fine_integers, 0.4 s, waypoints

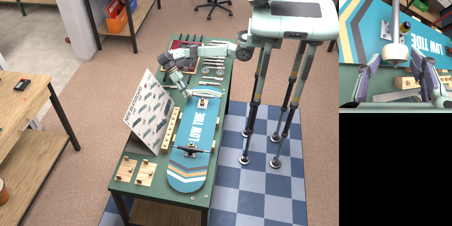R 531 394 115, -62 39 -68, 0 87 50, 64. Base. Camera 243 1694 1346, 21 -66 -72, -97 -23 -7
53105,39354,11515,2207,-24032,-6424,6365,0,0,0

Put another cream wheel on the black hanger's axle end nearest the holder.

55406,37861,13348,2124,-24127,-6410,6368,1,12,1
